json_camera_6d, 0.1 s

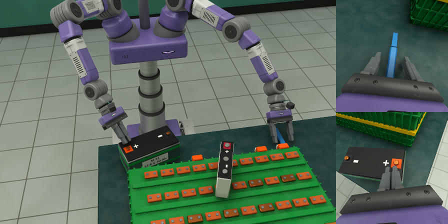R -162 107 1269, 51 86 6, -73 47 -50, 7. L 487 115 1395, 13 99 -10, -99 12 -10, 60. Camera 1876, -3 -75 -66
{"right": {"position": [-0.162, 0.107, 1.269], "rotation": [0.459, -0.206, -0.864, -0.730, 0.467, -0.499], "gripper": 0.007}, "left": {"position": [0.487, 0.115, 1.395], "rotation": [0.086, -0.111, -0.990, -0.987, 0.125, -0.099], "gripper": 0.060}}

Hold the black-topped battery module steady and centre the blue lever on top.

{"right": {"position": [-0.162, 0.110, 1.271], "rotation": [0.461, -0.201, -0.864, -0.731, 0.466, -0.498], "gripper": 0.008}, "left": {"position": [0.487, 0.116, 1.396], "rotation": [0.086, -0.110, -0.990, -0.987, 0.126, -0.099], "gripper": 0.020}}
